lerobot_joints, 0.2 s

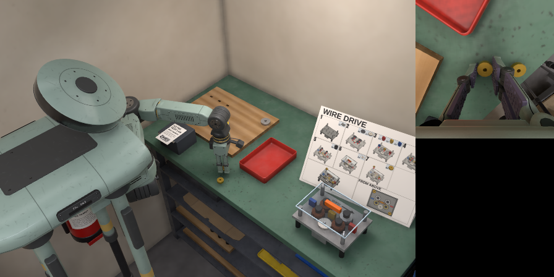R joints -68 94 85 129 83 91 -9, 598 23 31, 0 0 -100, -79 -62 0, 26. Torso joints 615. Camera -168 -1031 1335, 42 62 -66, 77 -63 -10
{"j1.pos": -68.2, "j2.pos": 94.3, "j3.pos": 84.7, "j4.pos": 128.6, "j5.pos": 83.1, "j6.pos": 91.3, "j7.pos": -8.7, "grip.pos": 22, "t1.pos": 615.0}

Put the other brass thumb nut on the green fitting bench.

{"j1.pos": -68.4, "j2.pos": 93.7, "j3.pos": 85.9, "j4.pos": 128.8, "j5.pos": 84.4, "j6.pos": 90.7, "j7.pos": -8.1, "grip.pos": 33, "t1.pos": 615.1}
